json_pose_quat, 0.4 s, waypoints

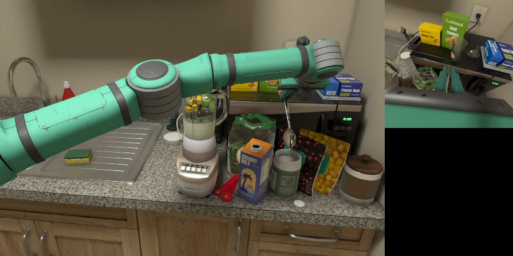R 658 -676 314, 80 10 -58, 13 -99 0, 12. Camera -259 -495 618, 90 12 -43, 13 -99 -1
{"arm": {"position": [0.658, -0.676, 0.314], "rotation": [0.028, -0.888, -0.058, -0.455], "gripper": 0.012}}

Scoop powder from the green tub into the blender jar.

{"arm": {"position": [0.656, -0.677, 0.309], "rotation": [0.029, -0.885, -0.057, -0.461], "gripper": 0.000}}
